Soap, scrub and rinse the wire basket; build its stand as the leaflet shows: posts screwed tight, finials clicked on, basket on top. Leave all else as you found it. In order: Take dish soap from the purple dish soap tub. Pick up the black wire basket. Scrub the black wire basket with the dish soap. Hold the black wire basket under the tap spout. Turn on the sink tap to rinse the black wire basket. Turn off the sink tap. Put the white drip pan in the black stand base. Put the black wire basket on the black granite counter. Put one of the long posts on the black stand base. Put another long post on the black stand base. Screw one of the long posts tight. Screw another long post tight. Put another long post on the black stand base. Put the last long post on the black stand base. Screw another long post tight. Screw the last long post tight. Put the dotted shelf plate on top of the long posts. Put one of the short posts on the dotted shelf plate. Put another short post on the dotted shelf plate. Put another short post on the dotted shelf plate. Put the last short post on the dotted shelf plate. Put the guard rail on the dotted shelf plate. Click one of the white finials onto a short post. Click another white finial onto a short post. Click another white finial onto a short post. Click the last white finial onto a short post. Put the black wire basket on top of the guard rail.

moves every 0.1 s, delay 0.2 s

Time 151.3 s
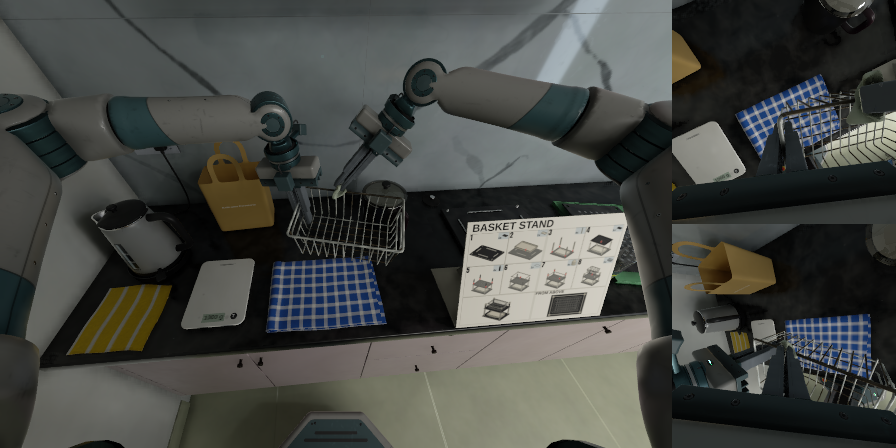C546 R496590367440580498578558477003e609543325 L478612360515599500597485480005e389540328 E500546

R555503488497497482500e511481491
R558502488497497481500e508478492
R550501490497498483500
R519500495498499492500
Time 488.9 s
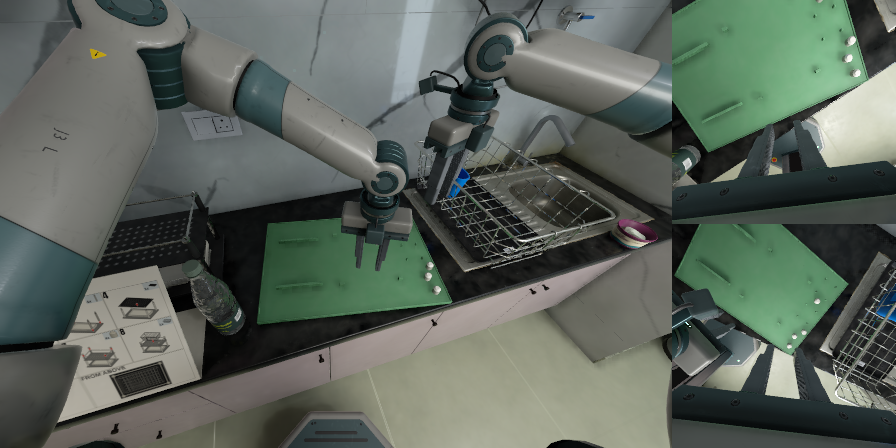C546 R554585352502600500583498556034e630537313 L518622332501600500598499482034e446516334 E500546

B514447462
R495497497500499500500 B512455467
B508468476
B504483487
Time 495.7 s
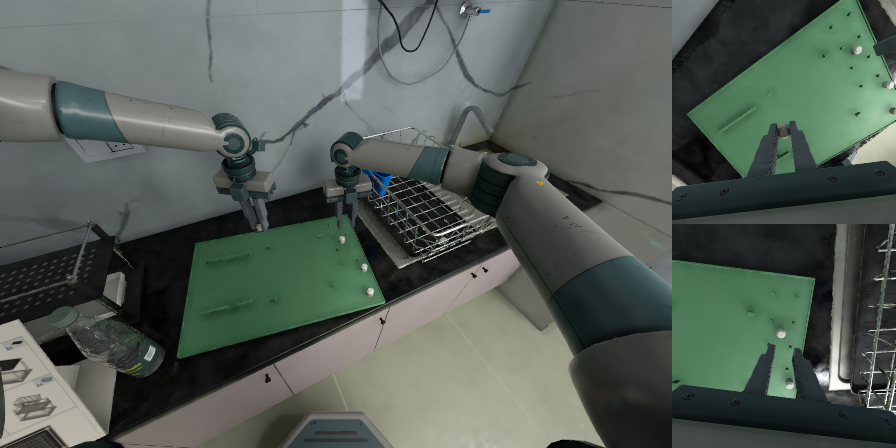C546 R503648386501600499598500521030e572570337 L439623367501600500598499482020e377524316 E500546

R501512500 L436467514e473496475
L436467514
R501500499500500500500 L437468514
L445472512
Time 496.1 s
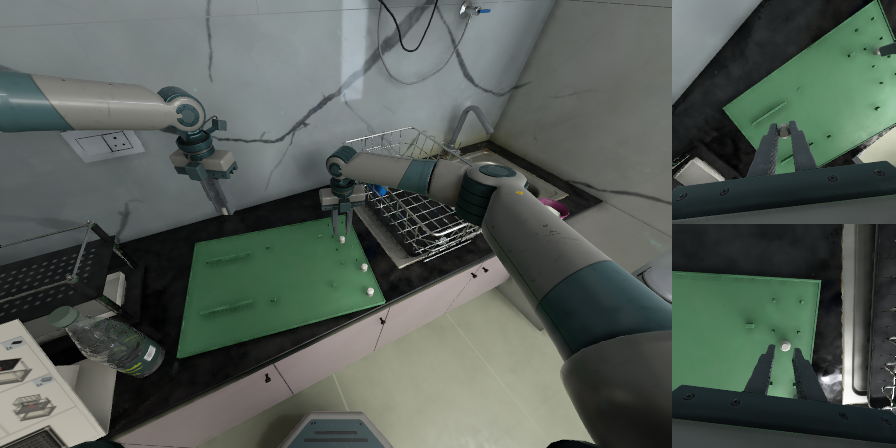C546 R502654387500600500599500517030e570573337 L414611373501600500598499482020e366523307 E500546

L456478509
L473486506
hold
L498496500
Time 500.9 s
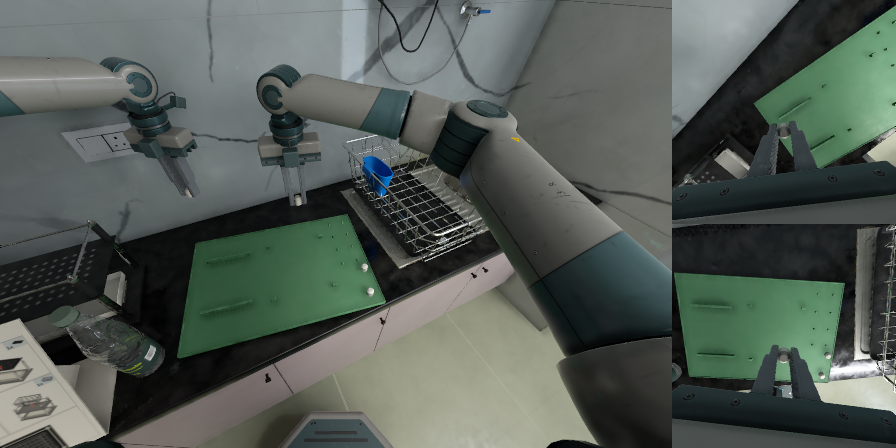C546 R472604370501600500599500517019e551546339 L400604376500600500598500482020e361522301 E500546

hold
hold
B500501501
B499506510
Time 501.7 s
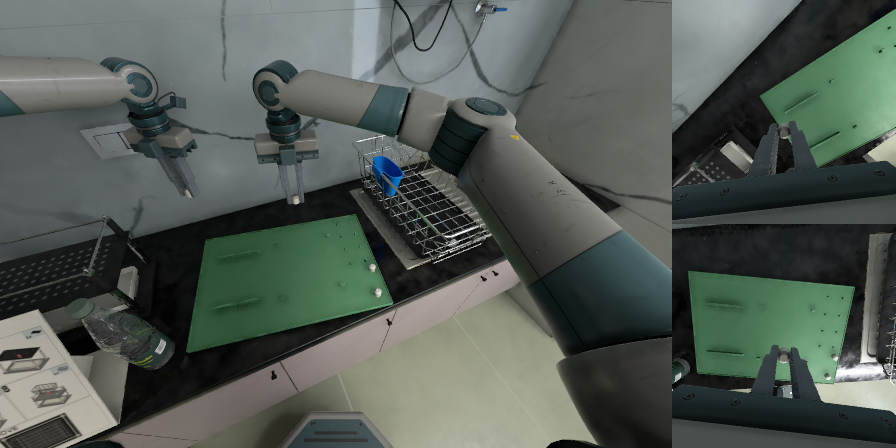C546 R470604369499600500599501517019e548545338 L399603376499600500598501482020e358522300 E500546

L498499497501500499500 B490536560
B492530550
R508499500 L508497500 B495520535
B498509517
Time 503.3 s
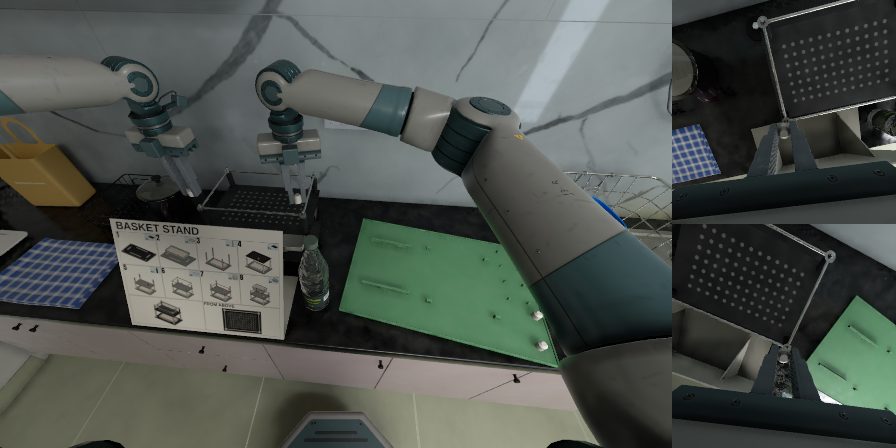C546 R473604370500600500599500517019e553545339 L402603377500600501598500482020e362522302 E500546

hold
hold
hold
hold
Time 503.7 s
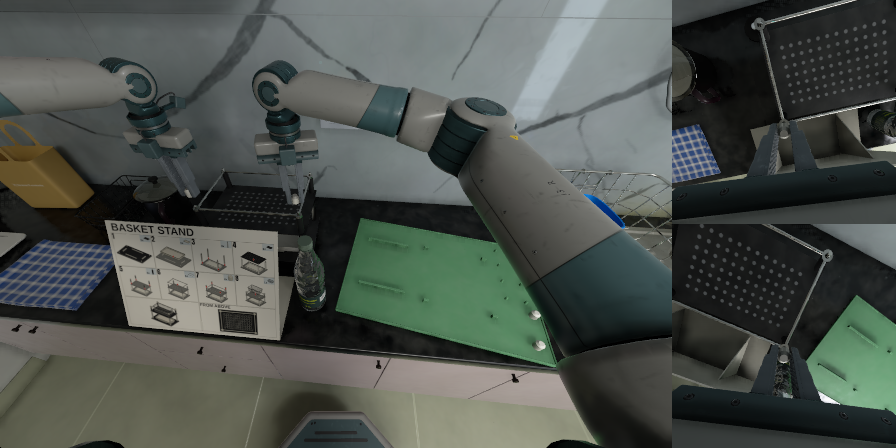C546 R471604370501600500599499517019e551545339 L400604376500600500598500482020e361522301 E500546

hold
hold
hold
hold
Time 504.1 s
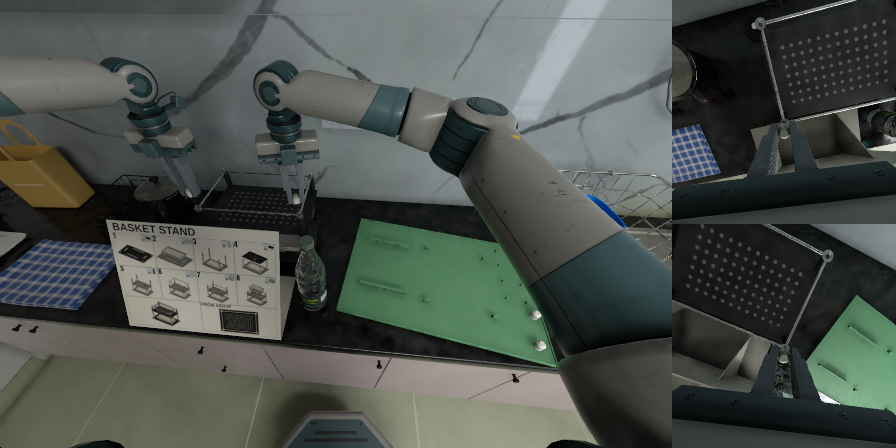C546 R472604370500600500599500517019e550545339 L400604376500600500598500482020e361522301 E500546

R502507496 L500506496
R504514495 L501513494
R505519495 L502518494
R504517496 L502517495
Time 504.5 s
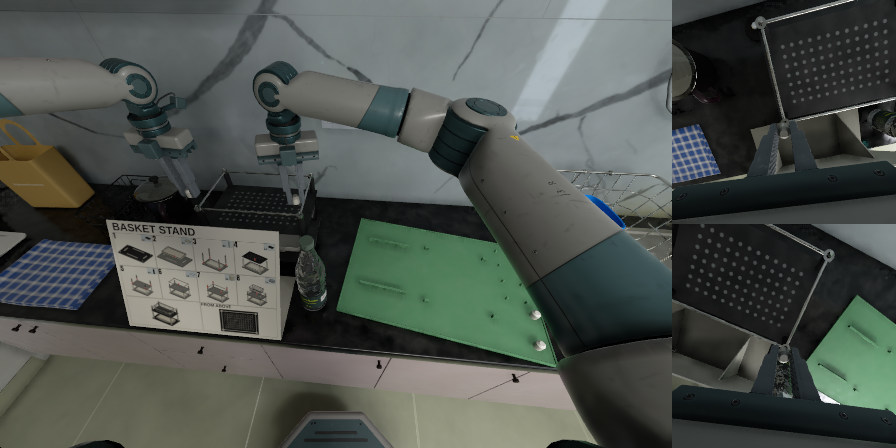C546 R472606369500600500599500517019e552547339 L400605376500600500598500482020e361523301 E500546

R502511497 L501511497
hold
hold
hold
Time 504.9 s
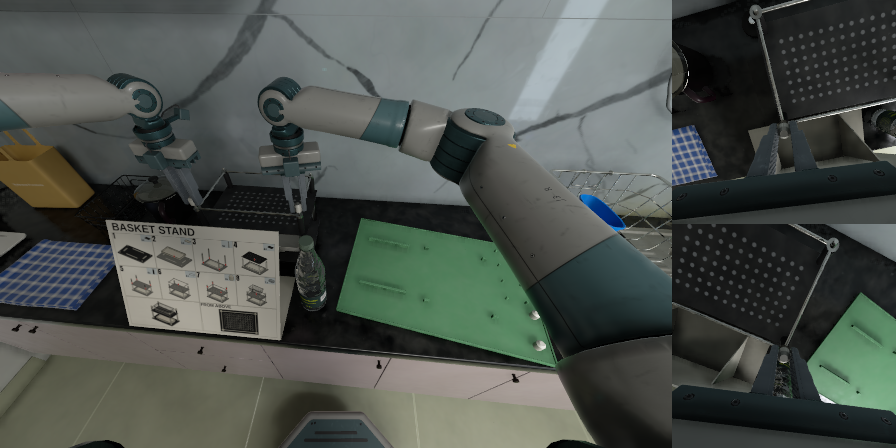C546 R472610368500600500599500517019e552550339 L400610375500600500598500482020e360525301 E500546

R502499499
R502499499
hold
hold
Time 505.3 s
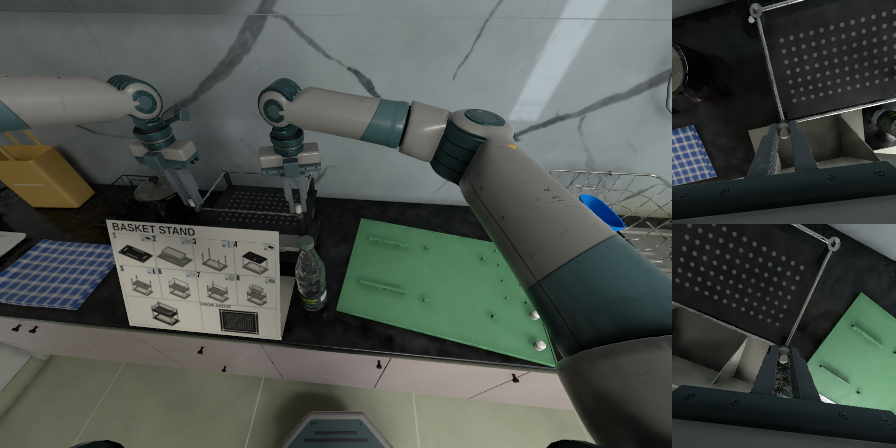C546 R473610368500600500599500517019e552550339 L400610375500600500598500482020e360525301 E500546

R502499499 L502499499
hold
L502498500
hold
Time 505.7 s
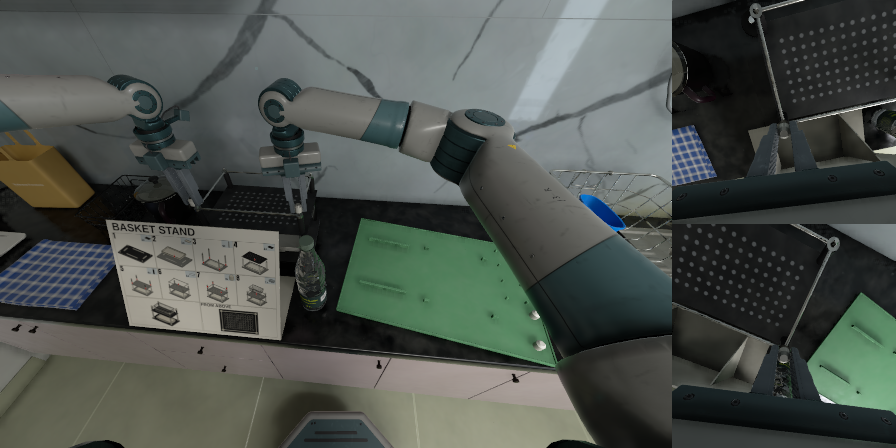C546 R473610369500600500599500517019e553550339 L400610375500600500598500482020e360525301 E500546

L501498499
hold
hold
R501500498 L501500498
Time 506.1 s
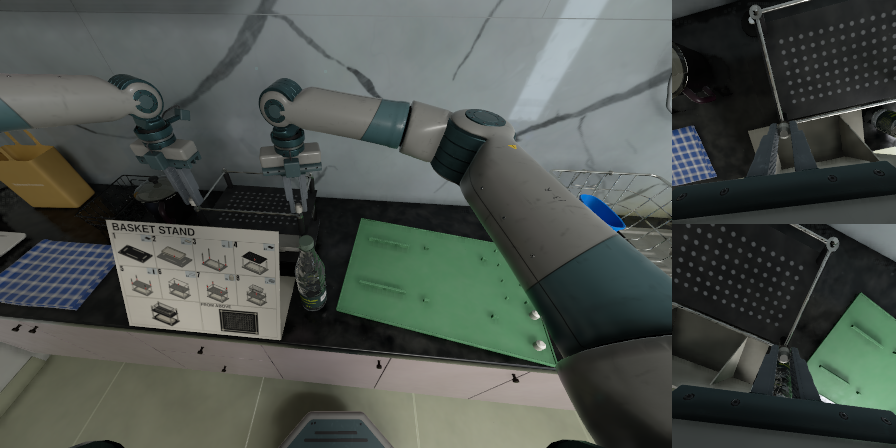C546 R473610369500600500599500517019e553550339 L400610375500600500598500482020e360525301 E500546

R501501498 L502501498
R501504498 L502505498
R502508499 L502508498
R502511499 L501511499
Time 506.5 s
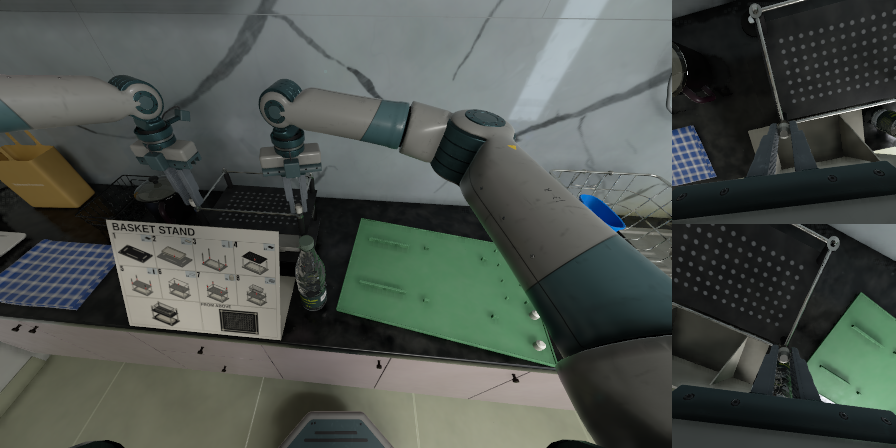C546 R473611368500600500599500517019e553550339 L401611375500600500598500482020e360525301 E500546

R502512499 L501511499
R501511499 L501511499
R501510499 L501510499
R501511499 L501511499
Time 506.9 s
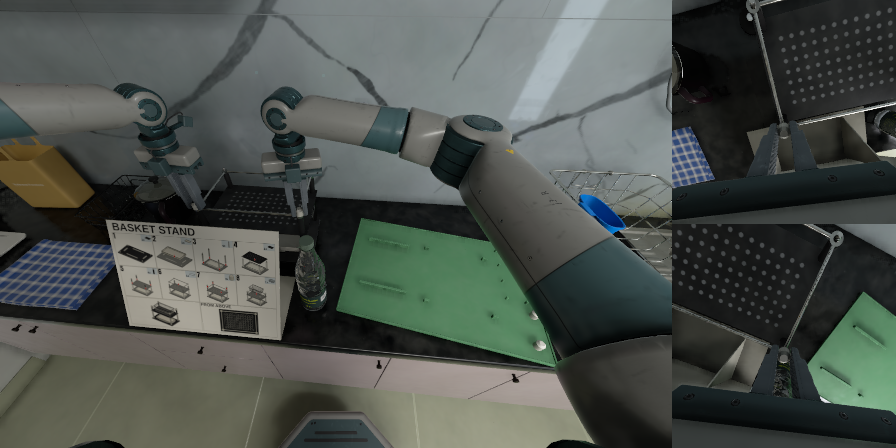C546 R473614369500600500599500517019e553552340 L401614375500600501598500482020e360527302 E500546

L501511499
hold
hold
R501506499 L501505499e503500503
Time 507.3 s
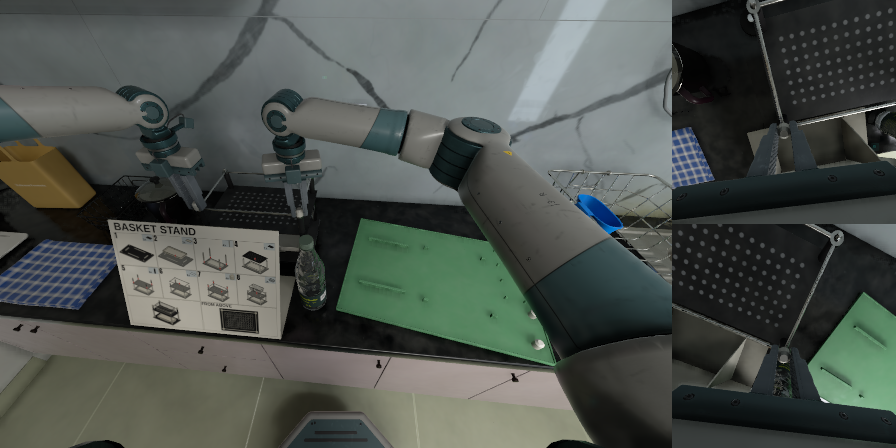C546 R472615370500600501599500517019e552553341 L400615376500600501598500482020e360528304 E500546

R501501499 L501501498
R501496499 L501496498
R501493499 L501493498
R501492498 L501492498
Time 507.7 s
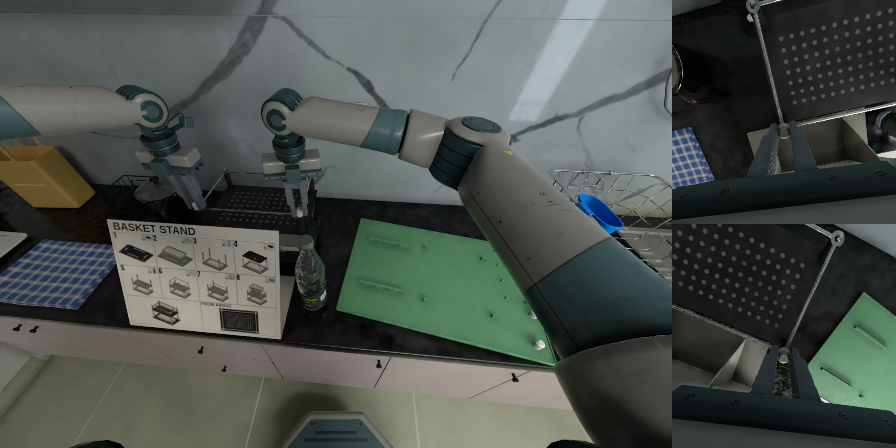C546 R473614369500600500599500517019e552552340 L401614376500600501598500482020e360526303 E500546

hold
hold
hold
hold
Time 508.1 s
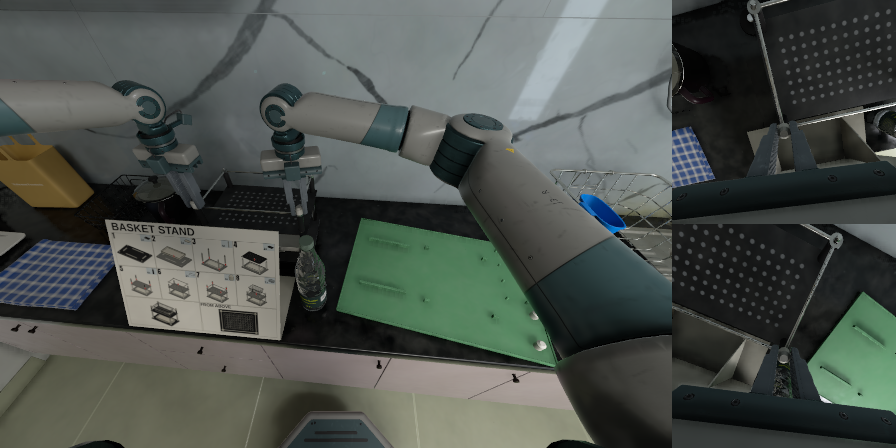C546 R473613368500600500599500517019e553551339 L401613375500600500598500482020e360526301 E500546

R501502499 L501502498
R502505499 L501505498
R502505499
hold
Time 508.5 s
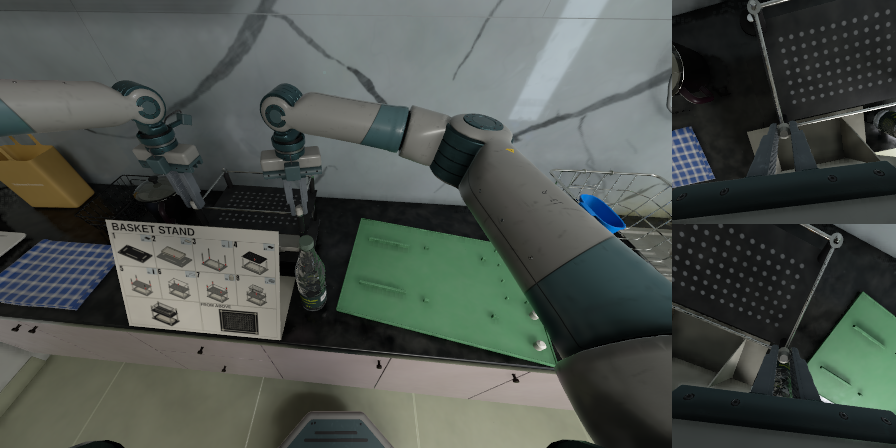C546 R473613368500600500599500517019e553552339 L401614375500600500598500482020e360526301 E500546

hold
hold
R501499498500500500510 L501499498499500500510
hold
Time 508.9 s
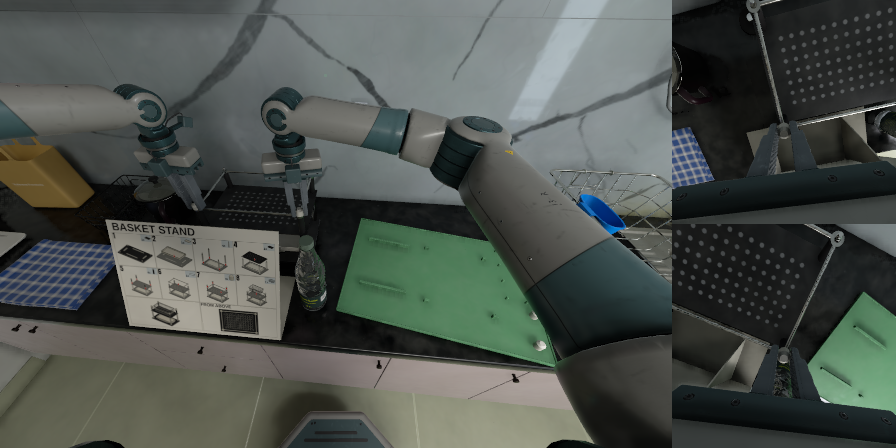C546 R473614368500600500599500517019e553552339 L401614375500600501598500482020e360526302 E500546

hold
hold
hold
hold
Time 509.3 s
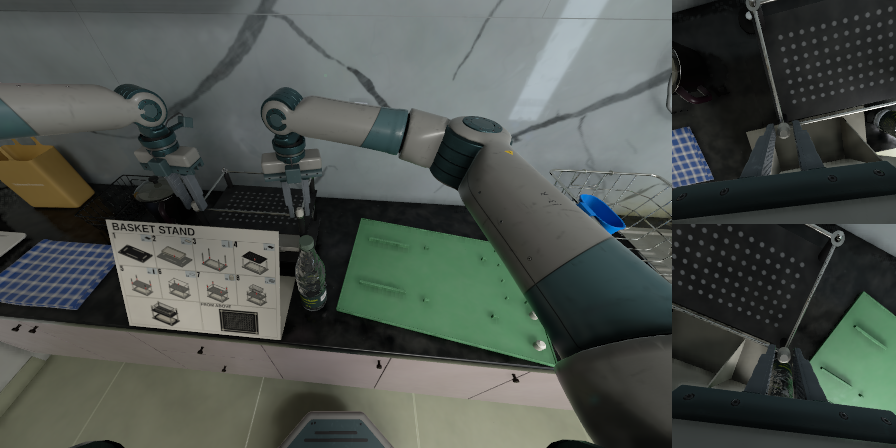C546 R473614368500600500599500517029e553552339 L401614375500600500598499482030e360527302 E500546

R501497499 L501497499
R501483499 L501484499
R503469498500502500500e500481499 L502468499
R516464496500506500500e513478499 L504449499
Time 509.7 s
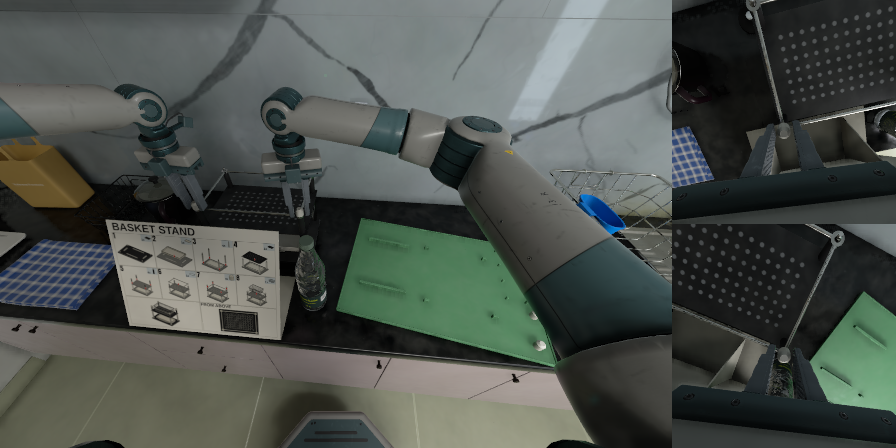C546 R473613368500600500599500517029e553552339 L401614375500600500598500482030e360526302 E500546

R532470494500510500500 L510441498e509474498
R550488492500512500500 L528453497e516476506
R562504491500512500500 L548471496e523480516
R569517490500512500500 L564492496e529487524
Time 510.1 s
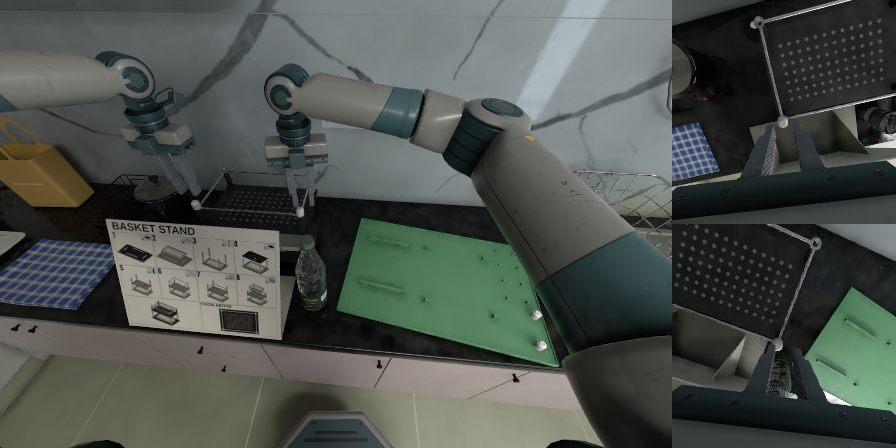C546 R481603367500600500600500508029e561545339 L404597375501600500598499482030e362519301 E500546

R571522490499512500500 L570502496e533490527
R571522489499513500500 L571507495
R570522487499513500500 L570508494
R570521487500513500500 L571509494
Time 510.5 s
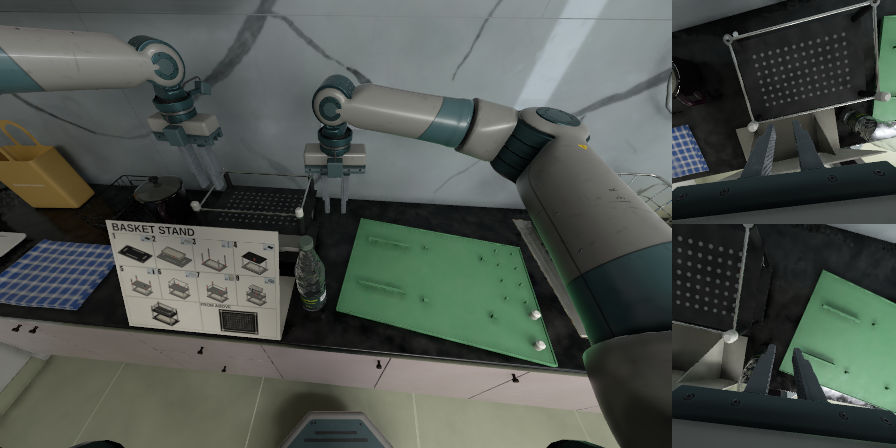C546 R503610364500600500600500494029e583550336 L424596374500600500598500482030e371514308 E500546

R571521488500512500500 L571509494e544497530
R571522488500512500500 L572509495e547497529
R571522489499512500500 L571509495e550497528
R570522488499513499500 L572509495e552500527
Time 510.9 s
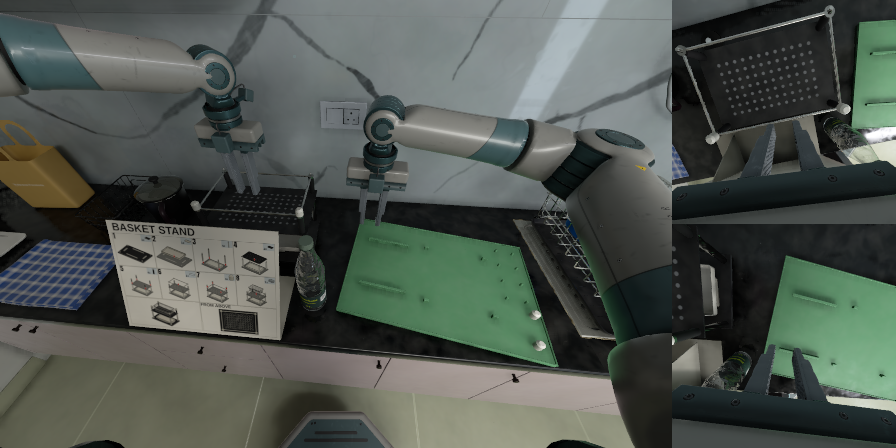C546 R526617361500600501598500480029e605555328 L447599372500600500598500482030e385513317 E500546

R570521489499513499500 L571509494e554502526
R570521488500513499500 L570509495e557504525
R570521489500512500500 L570509495e557505522
R569521488500512500500 L570509495e558507520
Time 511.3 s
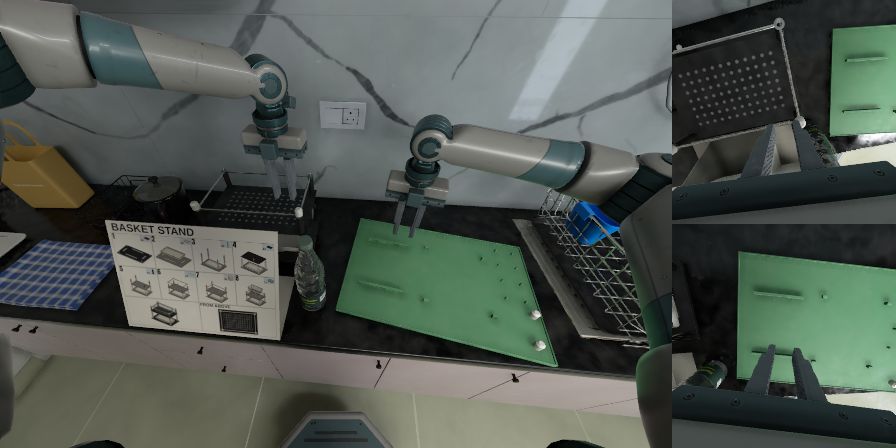C546 R548625357500600500594500466029e623559316 L470602371500600500598500482030e402512325 E500546

R567521489500512500500 L570509494e560509518
R558518490500511499500 L570509495e561510515
R546514492500508499500 L569509495e562512513
R528508494500505499500 L568512495e563515511
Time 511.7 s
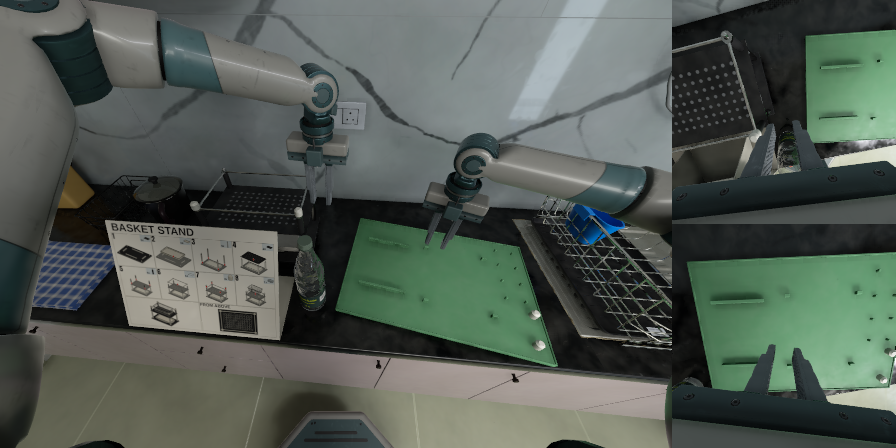C546 R570632354500600500589500454029e637561302 L493606370500600500598500482030e421514331 E500546

L566516495e562520509
L560527495e559526508
L551539496e553532507
R499499499500500500500 L537552497e541538507
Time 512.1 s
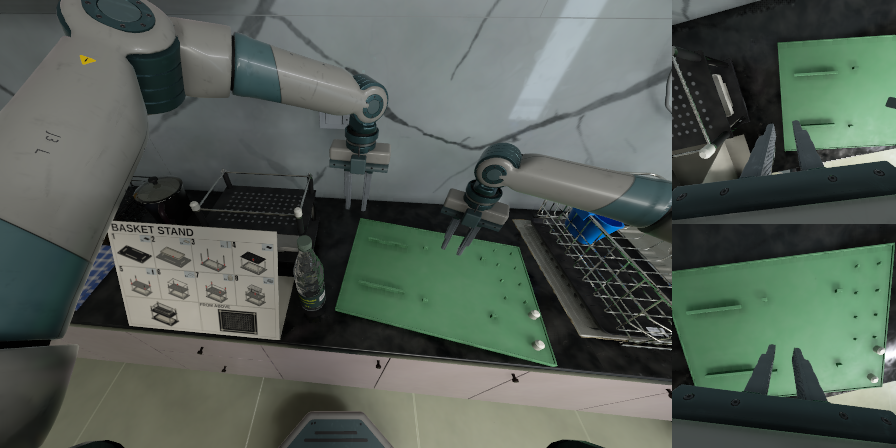C546 R577634353500600500586500450029e641562297 L515611369500600499598500482030e441519334 E500546

L523561498e530542507
L511567498e520545507
L504567499e514545506
L500558499
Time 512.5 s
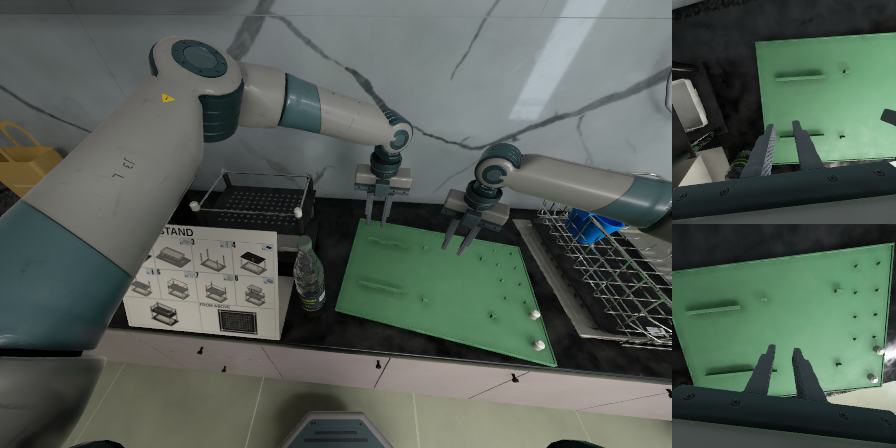C546 R577634353500600500586500450029e641562297 L525630368500600499598500482030e452531336 E500546

L499545499
L499527498
hold
L499503499
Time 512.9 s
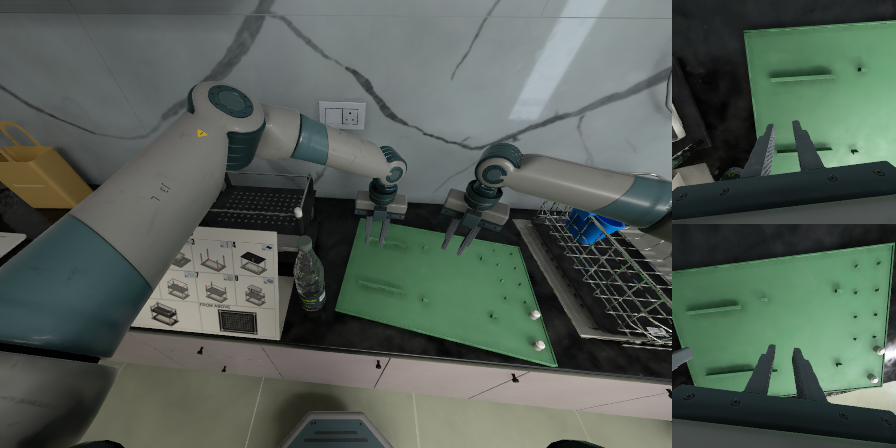C546 R577634353500600500586500450029e641562297 L526647368500600499598500482030e455542338 E500546

L498500499
hold
hold
hold
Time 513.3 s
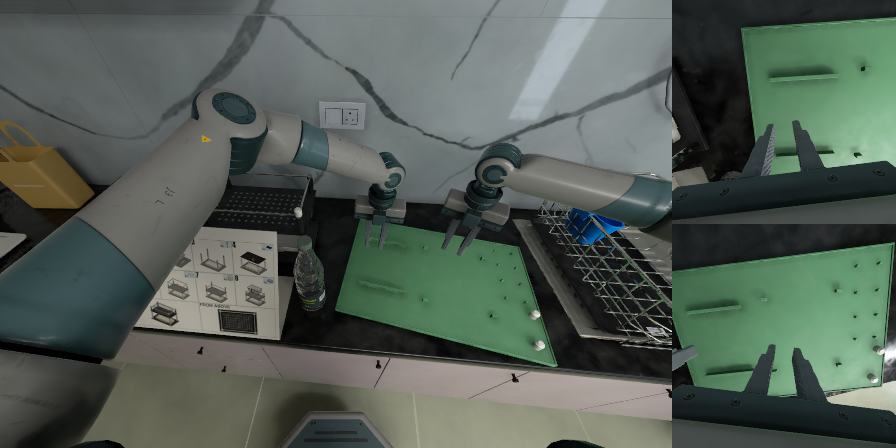C546 R577634353500600500586500450029e641562297 L526648368500600500598500482030e455543338 E500546

hold
R497498499 L497499498
R496498499
hold
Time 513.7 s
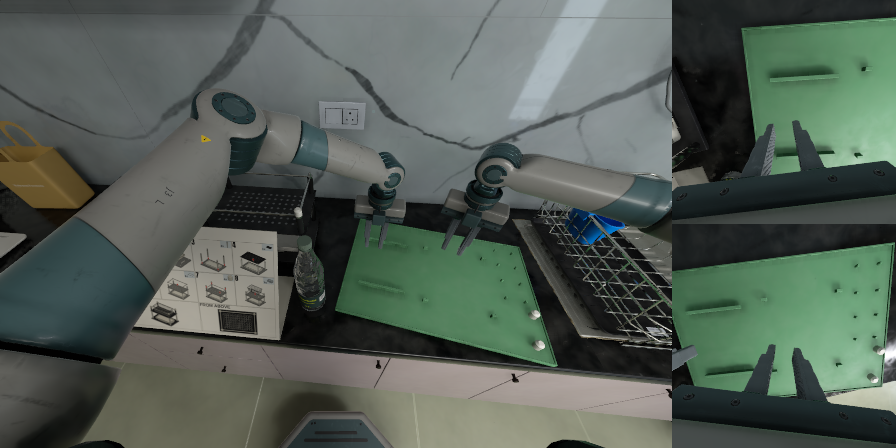C546 R577634353500600500586500450029e641562297 L526648368500600500598500482030e455543338 E500546

L498499499
hold
hold
B500500499
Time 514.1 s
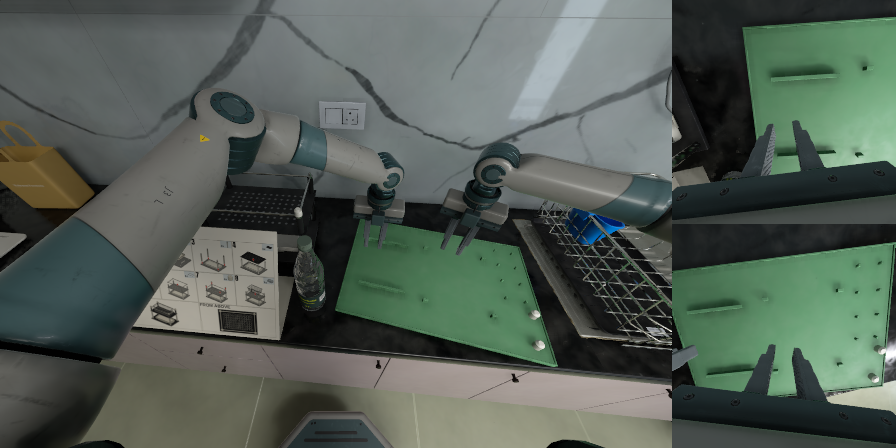C546 R577634353500600500586500450029e641562297 L525648368500600500598500482030e454543338 E500546

R499499499 B500500492
B500500482
B499500470
B499500458
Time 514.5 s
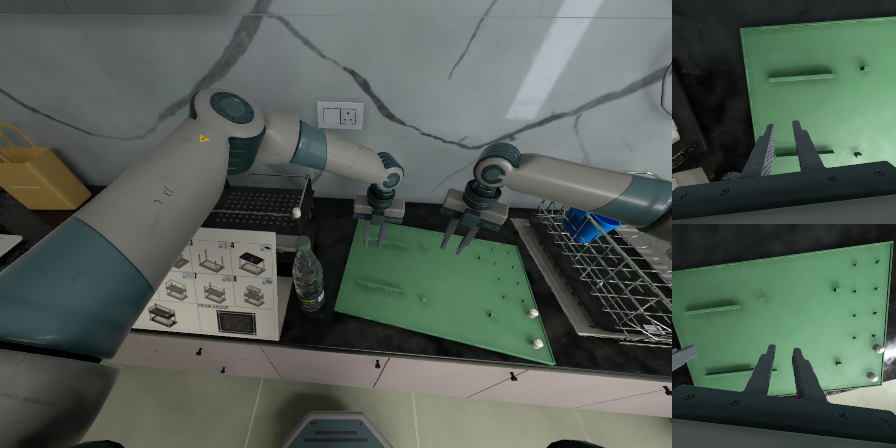C546 R577634353500600500586500450029e641562297 L525648368500600500598500482030e455543338 E500546

B499500448
B499500439
B498500432
B498500425
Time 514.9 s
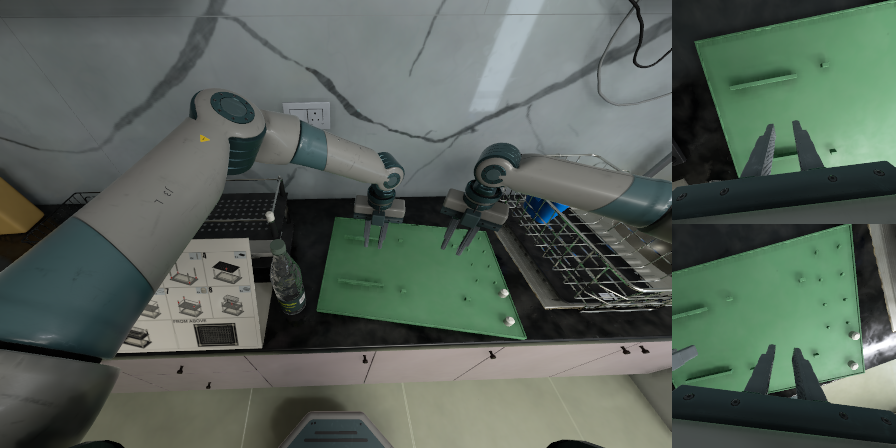C546 R577634353500600500586500450029e641562297 L525648368500600500598500482030e454543338 E500546

B498500421
B498500418
B498500418
B498500419
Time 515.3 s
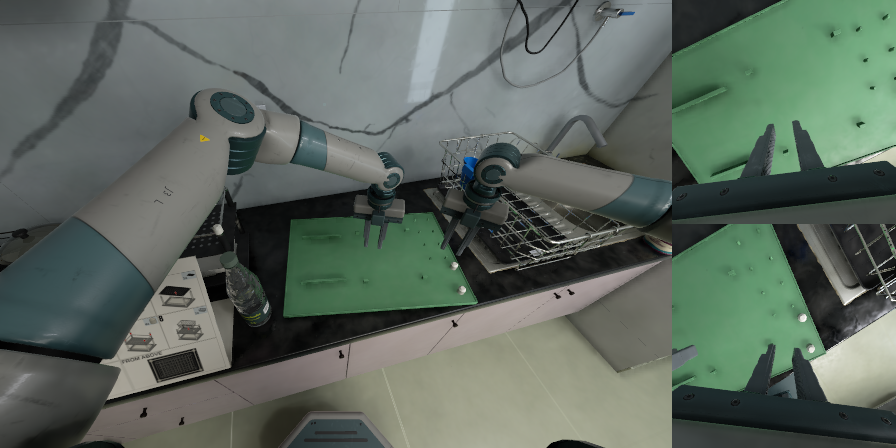C546 R577634353500600500586500450029e641562297 L525648368500600500598500482030e454543338 E500546

B498500423
B499500428
B499500434
B499500442
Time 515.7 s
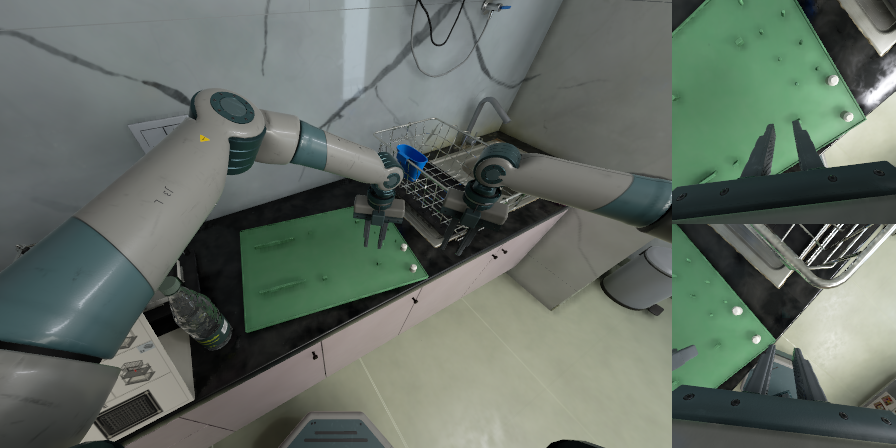C546 R576634353500600500586500450029e640562297 L525648368500600500598500482030e454543338 E500546

B499500451
B499500462
B499500473
B499500486
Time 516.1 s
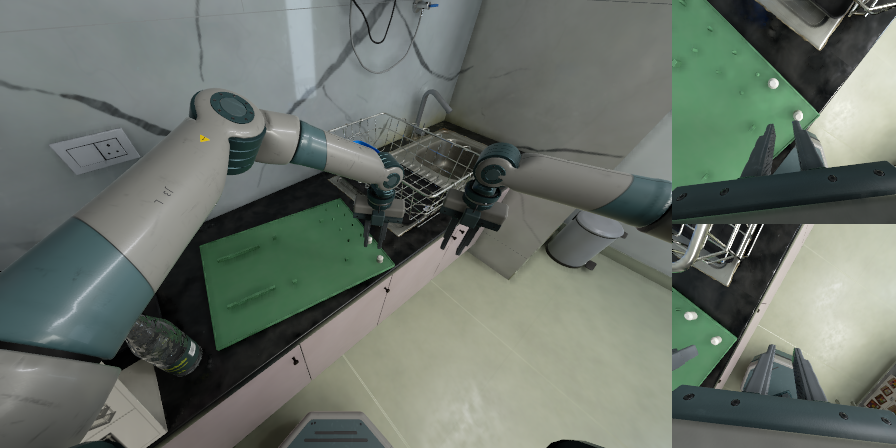C546 R576634353500600500586500450029e640562297 L525648368500600500598500482030e454543338 E500546

hold
hold
hold
hold
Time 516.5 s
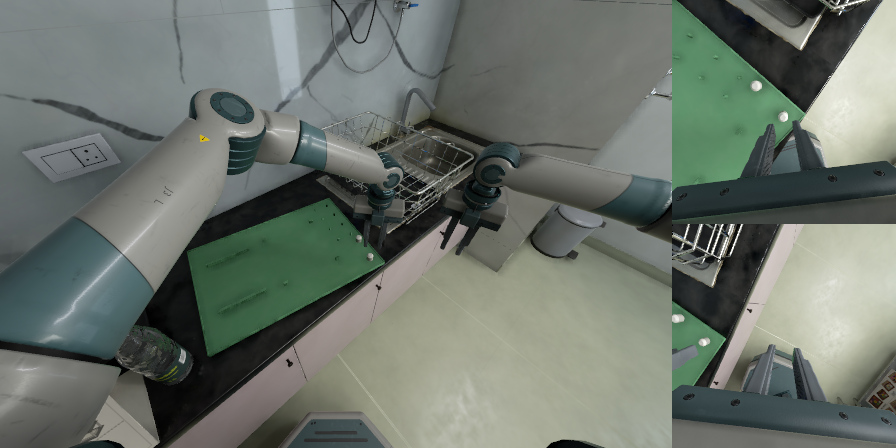C546 R576634353500600500586500450029e641562297 L525648368500600500598500482030e454543338 E500546

hold
hold
hold
hold
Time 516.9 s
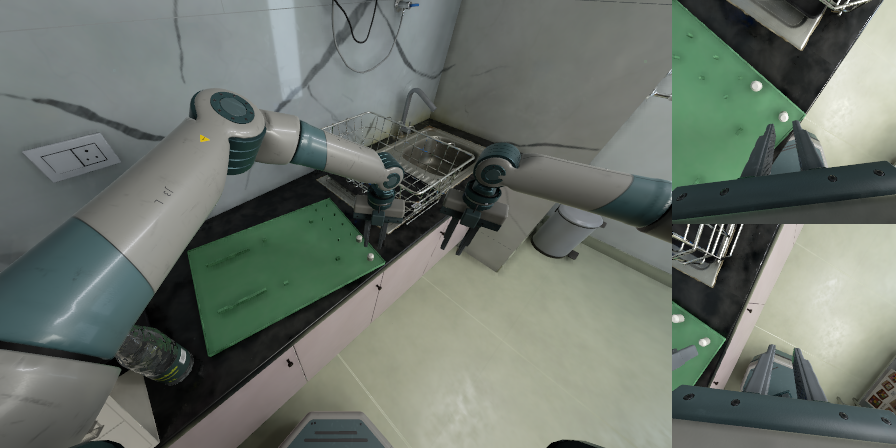C546 R577634353500600500586500450029e641562297 L525648368500600500598500482030e454543338 E500546

L499510500
L499522500
L499536501
L499541502
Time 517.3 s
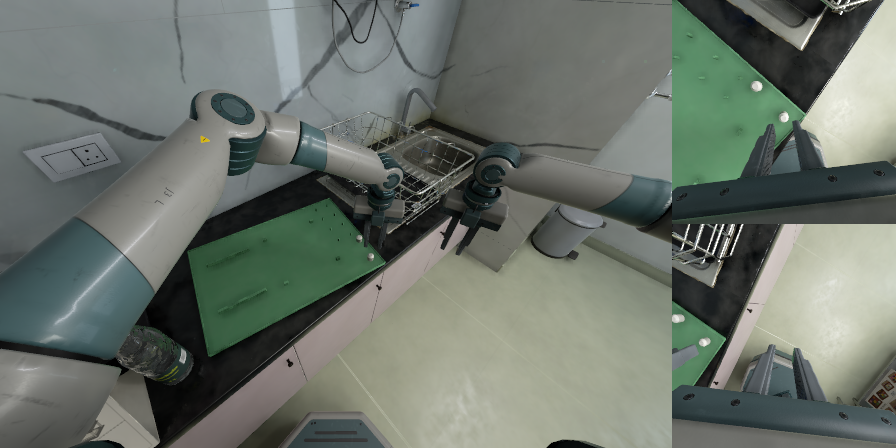C546 R577634353500600500586500450029e641562297 L525651368500600500598500482030e455545338 E500546

L499539501e511532499
L499531500e509524498
L499519499
hold
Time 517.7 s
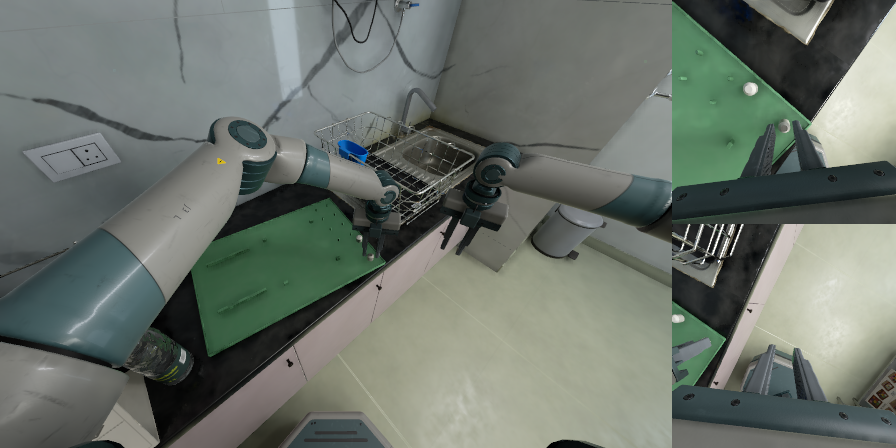C546 R577634353500600500586500450029e641562297 L525664369500600499598500482030e457554338 E500546

hold
hold
hold
L499499499500500500470
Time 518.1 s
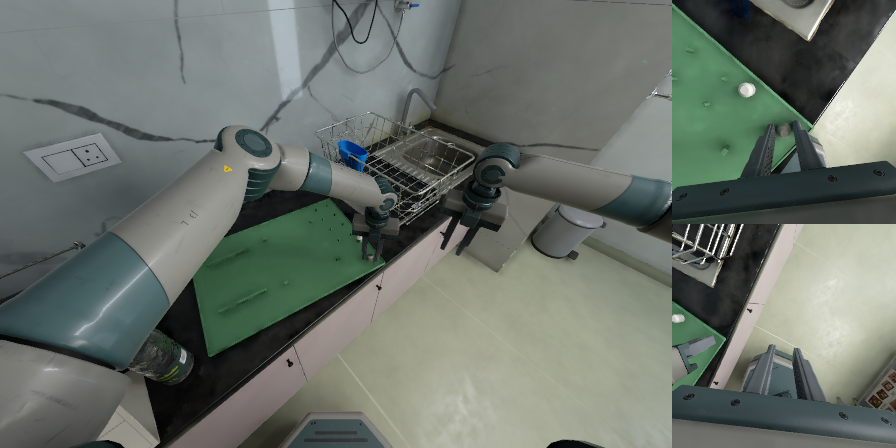C546 R577634353500600500586500450029e641562297 L525666369500600500598500482030e458556338 E500546

hold
hold
hold
hold
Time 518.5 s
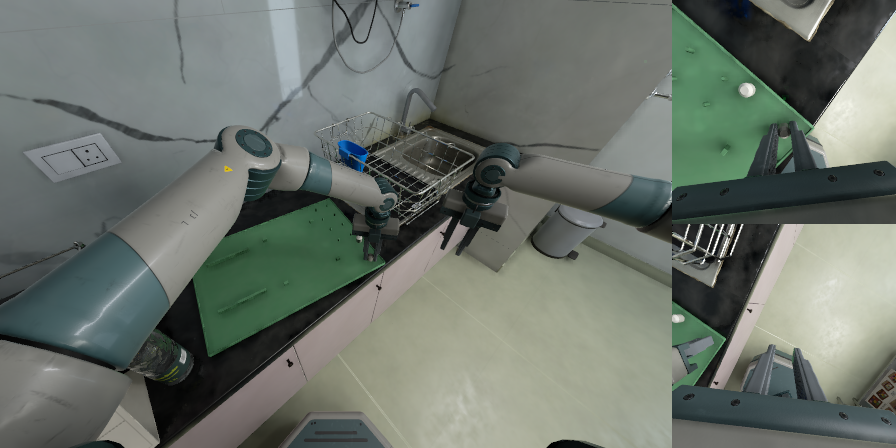C546 R577634353500600500586500450029e641562297 L525666369500600500598500482020e458556338 E500546

hold
L498492499
L495479501
L487466507
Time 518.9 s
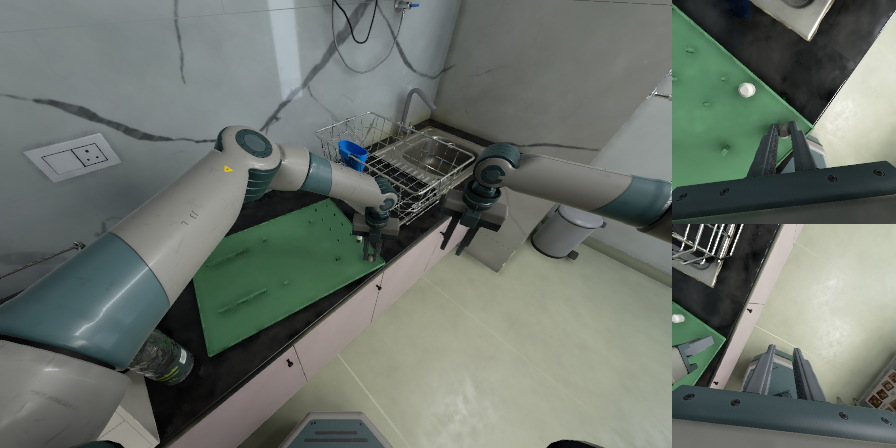C546 R577634353500600500586500450029e641562297 L525666369500600500598500482020e458556338 E500546

L474459516
R492502501 L463458523e468475503
R479508506 L455459528500500500500e466477503
R463515512 L454459530e466478501
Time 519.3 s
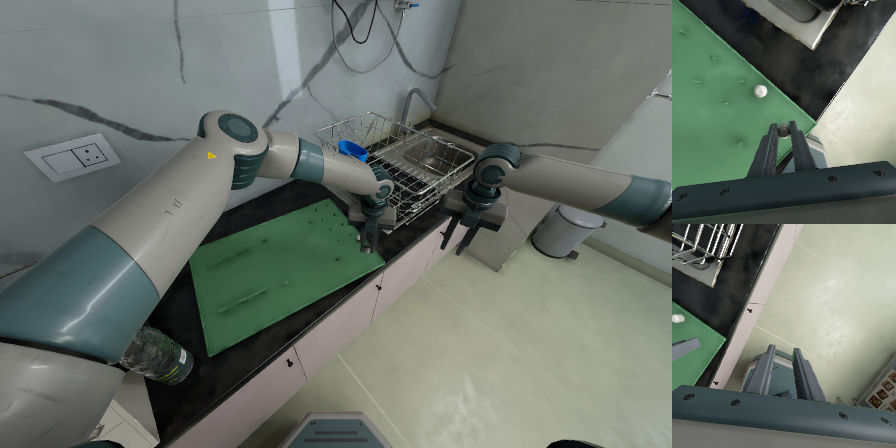C546 R576635353500600500586500450029e640562298 L519655373500600500598500482020e450548339 E500546

R450521518 L453459530e467480500
R443523523 L453459530
R440523527 L453460529
R440521531 L454459529
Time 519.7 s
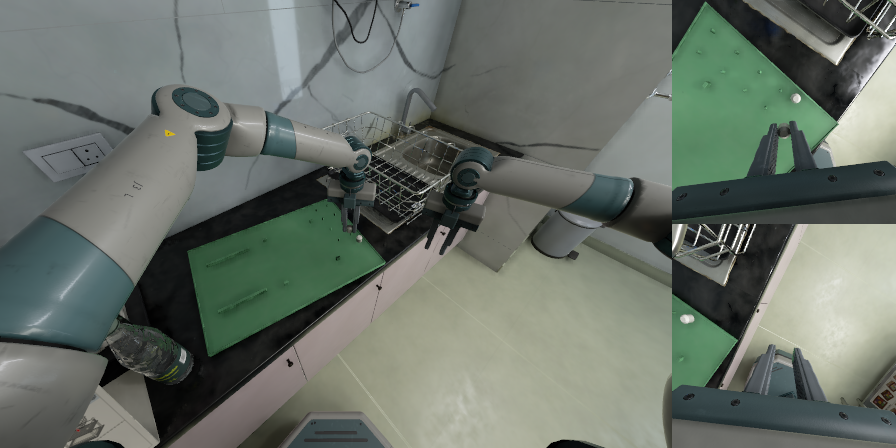C546 R563641358500600500586500450029e631566308 L504641383500600500598500482020e438540339 E500546

R440519533 L454459529
R441516537 L454459529e480488497
R442514538e438510535 L453459530e481488496
R442514539e435508532 L453459529e486489497
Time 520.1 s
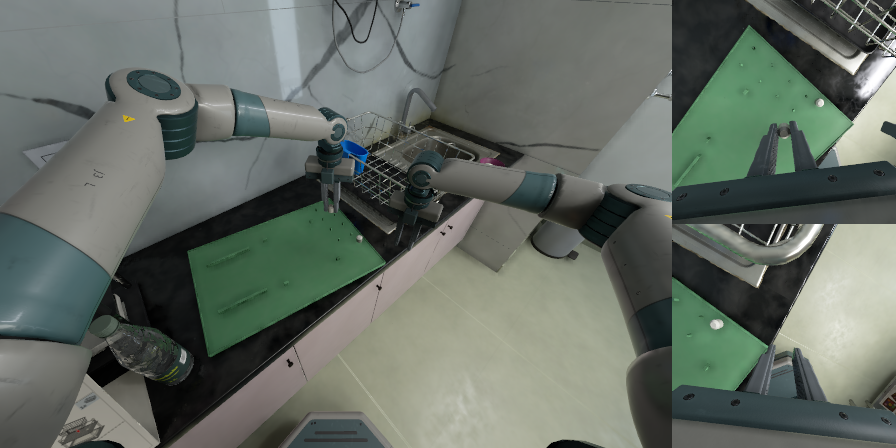C546 R544648369500600499586499450029e613572321 L489628393500600500598500482020e429535338 E500546

R443513539 L453459529e488491497
R448512536 L454460529
R456510530 L455460529
R470507521 L459463526
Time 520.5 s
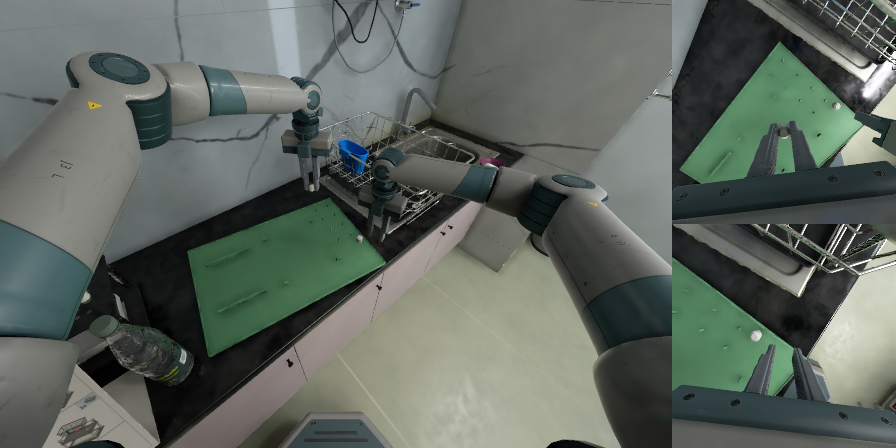C546 R526652382500600499586499450029e592574331 L475615404501600500598499482020e423531336 E500546

R484503511 L466469521
R494500504 L476478513
hold
hold
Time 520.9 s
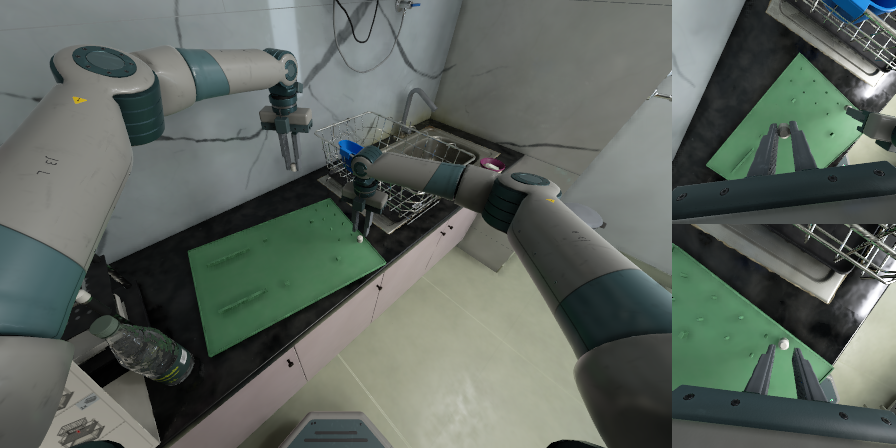C546 R518654388500600500586499450029e583575333 L463605412501600500598499482020e422529336 E500546

L499498499
hold
hold
hold
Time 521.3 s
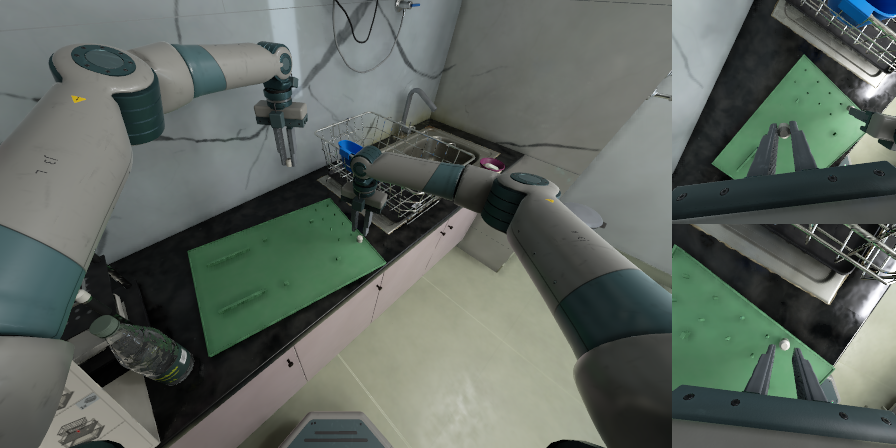C546 R518654388500600500586500450029e583575333 L461604412500600500598500482020e422529336 E500546

hold
R501499499 L501499498
R502499499
L501499498
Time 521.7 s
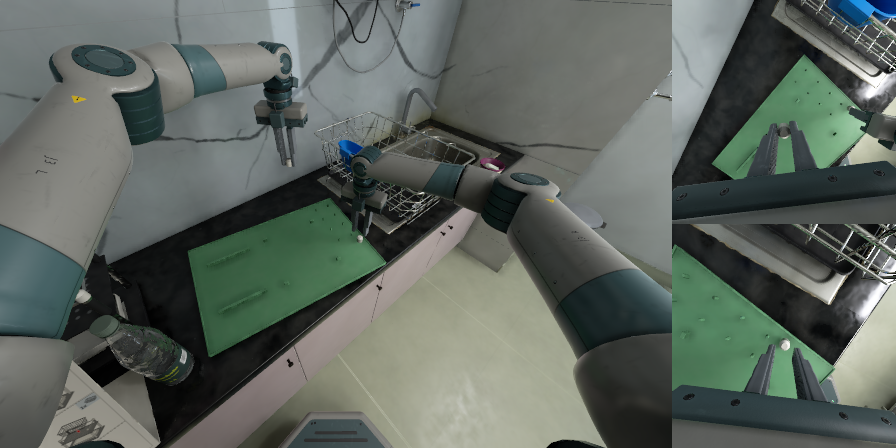C546 R518654388500600500586500450029e583575333 L461604412500600500598500482020e422529336 E500546

hold
hold
R500511500
R501524501
